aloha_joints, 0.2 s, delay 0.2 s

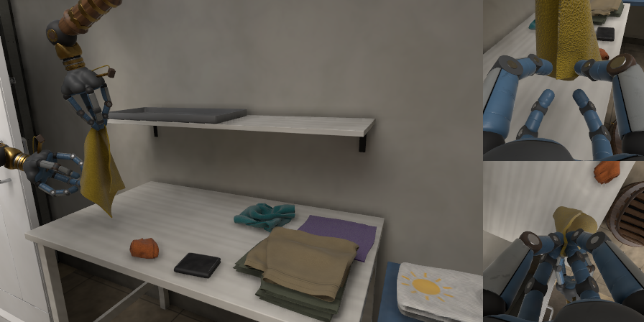R joints 8 108 -111 111 88 -73 -53, 574 91 412, 22 -10 -97, -88 42 -25, 2, tips 0 -11 179, 13 2 180, 2 11 183, -13 -4 181. L joints 28 -9 2 109 71 -97 47, 534 195 215, 41 -85 -34, -61 -53 59, 52, tips 0 36 179, 36 0 179, 0 -35 178, -36 0 179. Torso joints 543. Base. Camera -153 -836 545, 85 46 -25, 47 -88 -3
[0.485, -0.155, 0.031, 1.896, 1.247, -1.686, 0.818, 0.27, 0.000, 0.036, 0.179, 0.036, 0.000, 0.179, 0.000, -0.035, 0.178, -0.036, 0.000, 0.179, 0.137, 1.884, -1.931, 1.930, 1.536, -1.276, -0.925, 0.01, 0.000, -0.011, 0.179, 0.013, 0.002, 0.180, 0.002, 0.011, 0.183, -0.013, -0.004, 0.181, 0.543, 0.000, 0.000, 0.000]

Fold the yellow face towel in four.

[0.484, -0.155, 0.031, 1.897, 1.246, -1.686, 0.819, 0.26, 0.000, 0.036, 0.179, 0.035, 0.000, 0.179, 0.000, -0.035, 0.179, -0.035, 0.000, 0.178, 0.137, 1.883, -1.931, 1.930, 1.536, -1.275, -0.925, 0.00, 0.000, 0.007, 0.169, -0.013, 0.000, 0.163, 0.000, -0.020, 0.164, 0.015, 0.000, 0.163, 0.543, 0.000, 0.000, 0.000]
